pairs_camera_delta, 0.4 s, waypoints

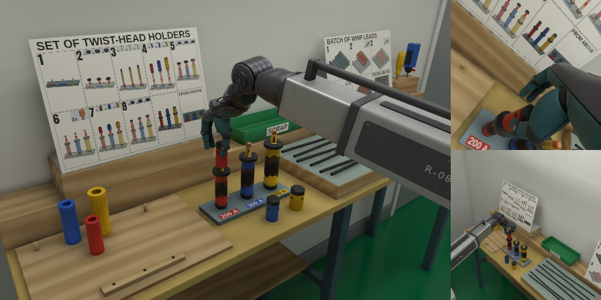R -23 -7 918, 0 91 42, -60 -34 72, 39, tips 16 19 122, 24 74 123, 6 74 123, -8 31 78, -18 32 70. Base. Camera 572, 1 -90 -43

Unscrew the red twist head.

position x=+12 y=+4 z=-8 rotation rx=+0.2 ry=+0.0 rz=+0.0 grip=-1 thumb thumb_x=-2 thumb_y=+2 thumb_z=+0 index index_x=+0 index_y=-1 index_z=+0 middle middle_x=+0 middle_y=+0 middle_z=+0 ring ring_x=+0 ring_y=+0 ring_z=+0 little little_x=+0 little_y=+0 little_z=+0 | base forward=+0 left=+0 turn_left=+0.0
